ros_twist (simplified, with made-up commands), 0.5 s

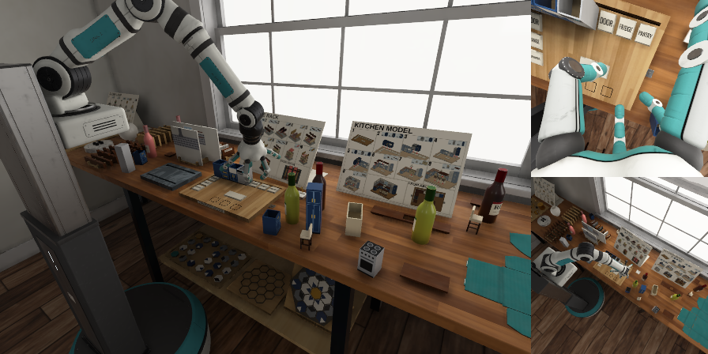R 432 -404 151, 22 22 -95, -58 -75 -31, 70, tips 0 -43 147, 113 -36 129, 25 35 146, -25 35 146, -111 -36 131. Base. Camera -323 -1030 614, 71 54 -45, 58 -81 -6

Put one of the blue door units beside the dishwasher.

twist: {linear: {x: -0.151, y: -0.196, z: 0.037}, angular: {x: -0.55, y: -0.40, z: 1.21}}
gripper: {position: 0.070}
thumb: {thumb_x: 0.000, thumb_y: 0.000, thumb_z: 0.000}
index: {index_x: 0.000, index_y: 0.000, index_z: 0.000}
middle: {middle_x: 0.000, middle_y: 0.000, middle_z: 0.000}
ring: {ring_x: 0.000, ring_y: 0.000, ring_z: 0.000}
little: {little_x: 0.000, little_y: 0.000, little_z: 0.000}
cmd_vel: {linear: {x: 0.000, y: 0.000}, angular: {z: 0.000}}
